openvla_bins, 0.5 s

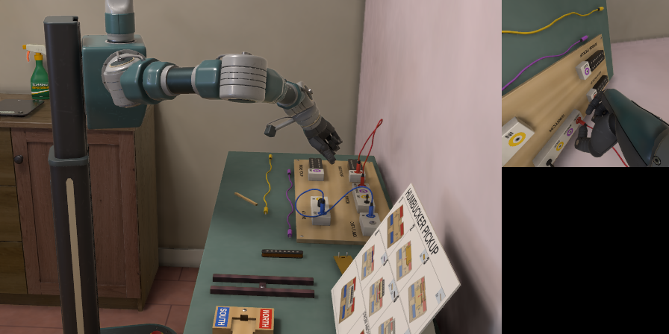R 225 -7 1833, 59 81 -4, 8 -1 100, 13, tips 17 27 107, 17 67 108, 7 43 74, -10 40 66, -21 39 60. Base. Camera 713, 2 -94 -34

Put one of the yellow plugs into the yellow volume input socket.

105 133 116 102 67 161 35 128 128 128 128 128 128 128 128 128 128 128 128 128 128 128 128 128 128
